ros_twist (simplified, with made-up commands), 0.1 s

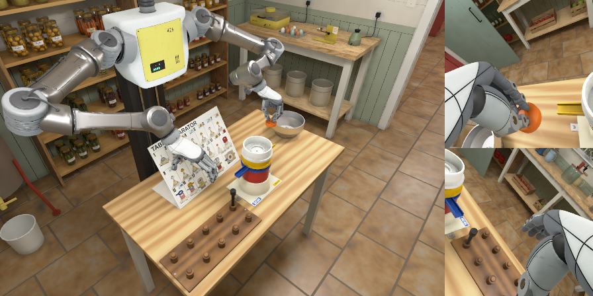R 547 -233 282, 0 0 -100, 91 42 0, 104, tips 8 -21 127, 25 124 128, 7 125 128, -11 126 124. L 531 237 269, 0 0 -100, -84 -54 0, 4, tips 17 -40 134, 26 -60 136, 6 -60 135, -11 -46 60. Base. Camera 1123 -688 971, -54 56 -63, 72 69 -1

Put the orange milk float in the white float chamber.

right_twist: {linear: {x: 0.001, y: -0.003, z: -0.001}, angular: {x: 0.00, y: 0.00, z: 0.00}}
right_gripper: {position: 0.104}
right_thumb: {thumb_x: 0.000, thumb_y: 0.000, thumb_z: 0.000}
right_index: {index_x: 0.000, index_y: 0.000, index_z: 0.000}
right_middle: {middle_x: 0.000, middle_y: 0.000, middle_z: 0.000}
right_ring: {ring_x: 0.000, ring_y: 0.000, ring_z: 0.000}
left_twist: {linear: {x: 0.065, y: -0.214, z: 0.061}, angular: {x: 0.00, y: -0.01, z: -0.25}}
left_gripper: {position: 0.000}
left_thumb: {thumb_x: 0.000, thumb_y: 0.000, thumb_z: 0.000}
left_index: {index_x: 0.000, index_y: 0.000, index_z: 0.000}
left_middle: {middle_x: 0.000, middle_y: 0.000, middle_z: 0.000}
left_ring: {ring_x: 0.000, ring_y: 0.000, ring_z: 0.000}
cmd_vel: {linear: {x: 0.000, y: 0.000}, angular: {z: 0.00}}
